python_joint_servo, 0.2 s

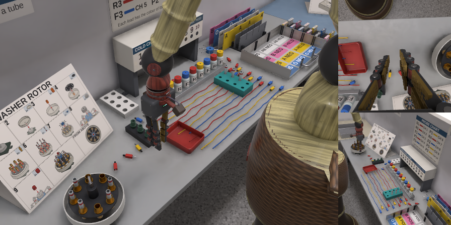R joints -13 13 39 106 1 21 32, 466 102 168, 0 1 -100, 35 93 1, 24. Torso joints 411. Base. Camera 175 729 871, 29 -70 -65, -93 -38 0
arm.servo_j([-0.222, 0.218, 0.688, 1.858, 0.023, 0.367, 0.563])
arm.gripper.move(0.024)
torso.move(0.411)
base.move(0.000, 0.000, 0.000)

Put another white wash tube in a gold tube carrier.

arm.servo_j([-0.088, 0.179, 0.709, 1.915, -0.007, 0.334, 0.457])
